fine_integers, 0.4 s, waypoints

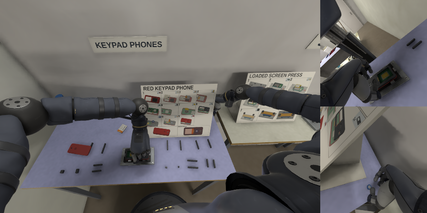R 486 -458 24, -4 9 -100, 89 46 0, 9, tips 18 30 107, 18 65 108, 6 43 74, -10 40 66, -21 39 60. L 357 -3 48, 0 0 -100, 95 -32 0, 20, tips 17 -23 106, 17 -71 107, 6 -43 74, -10 -40 66, -21 -39 60. Base. Head -19 49. Camera 125 -26 608, 62 -21 -75, -32 -95 0
48554,-45775,2412,-15912,-26157,-798,917,1758,2968,10662,1777,6452,10766,635,4318,7407,-951,3983,6627,-2089,3854,5964,35736,-338,4800,25505,18325,28,1977,1690,-2261,10626,1688,-7142,10738,643,-4336,7440,-1020,-3963,6611,-2113,-3923,5959,0,0,0,-3298,8507

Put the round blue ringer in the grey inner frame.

48590,-45711,-769,-15912,-26160,-799,956,1758,2950,10664,1773,6503,10764,632,4318,7417,-960,3984,6601,-2062,3856,5965,35700,-342,4756,25509,18321,28,1982,1696,-2215,10633,1668,-7134,10758,644,-4295,7382,-992,-3969,6584,-2102,-3923,5878,-3,0,0,-3280,8505
